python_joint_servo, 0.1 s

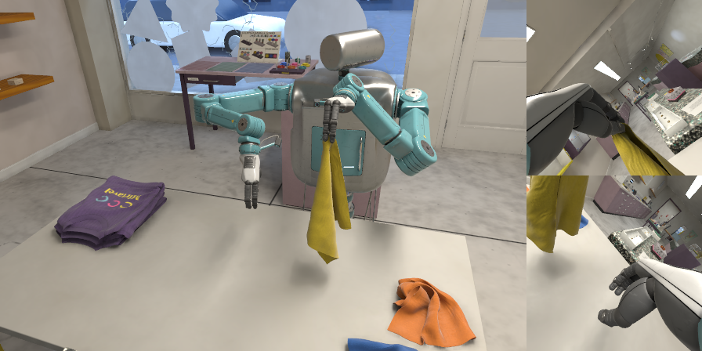R joints 102 50 -90 110 64 -68 54, 550 -184 1002, 0 0 -100, 98 21 0, 41, tips 15 19 124, 21 75 125, 4 75 126. L joints 84 8 -48 112 0 -102 48, 578 36 1242, 71 -1 -71, -71 0 -71, 0, tips 15 -40 125, 21 -48 125, 4 -47 126. Torso joints 278. Base. Camera 1457 180 1618, -82 -30 -48, -32 95 -4
right.servo_j([1.774, 0.866, -1.567, 1.928, 1.110, -1.183, 0.943])
right.gripper.move(0.041)
right.move_thumb(0.015, 0.019, 0.124)
right.move_index(0.021, 0.075, 0.125)
right.move_middle(0.004, 0.075, 0.126)
left.servo_j([1.459, 0.133, -0.829, 1.962, 0.001, -1.777, 0.843])
left.gripper.move(0.000)
left.move_thumb(0.015, -0.040, 0.125)
left.move_index(0.021, -0.048, 0.125)
left.move_middle(0.004, -0.047, 0.126)
torso.move(0.278)
base.move(0.000, 0.000, 0.000)

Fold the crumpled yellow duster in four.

left.move_thumb(0.020, -0.077, 0.106)
left.move_index(0.018, -0.025, 0.113)
left.move_middle(0.005, -0.034, 0.118)
